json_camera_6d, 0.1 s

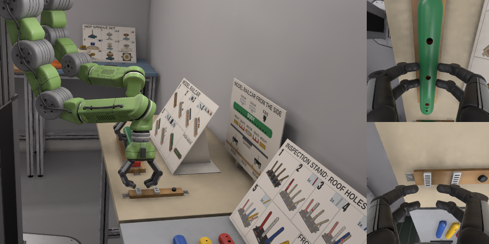R -139 209 1307, -3 100 8, 96 0 29, 32, tips 18 -24 131, 18 24 131, -18 23 131, -18 -23 131. L -208 73 1612, -10 94 34, 96 0 27, 30, tips 18 24 130, 18 -22 130, -18 -22 130, -18 23 130. Base. Camera 681, 9 -94 -33
{"right": {"position": [-0.139, 0.209, 1.307], "rotation": [-0.285, -0.088, 0.955, 0.958, 0.001, 0.286], "gripper": 0.032, "thumb": [0.018, -0.024, 0.131], "index": [0.018, 0.024, 0.131], "middle": [-0.018, 0.023, 0.131], "ring": [-0.018, -0.023, 0.131]}, "left": {"position": [-0.208, 0.073, 1.612], "rotation": [-0.257, -0.350, 0.901, 0.962, 0.001, 0.274], "gripper": 0.030, "thumb": [0.018, 0.024, 0.130], "index": [0.018, -0.022, 0.130], "middle": [-0.018, -0.022, 0.130], "ring": [-0.018, 0.023, 0.130]}, "base": [0.000, 0.000, 0.000]}

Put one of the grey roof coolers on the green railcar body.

{"right": {"position": [-0.139, 0.210, 1.307], "rotation": [-0.285, -0.088, 0.955, 0.958, 0.002, 0.286], "gripper": 0.033, "thumb": [0.018, -0.025, 0.132], "index": [0.018, 0.024, 0.131], "middle": [-0.018, 0.024, 0.131], "ring": [-0.018, -0.024, 0.131]}, "left": {"position": [-0.208, 0.078, 1.612], "rotation": [-0.261, -0.346, 0.901, 0.961, -0.004, 0.277], "gripper": 0.015, "thumb": [0.018, 0.016, 0.126], "index": [0.018, -0.010, 0.124], "middle": [-0.018, -0.009, 0.124], "ring": [-0.018, 0.009, 0.123]}, "base": [0.000, 0.000, 0.000]}
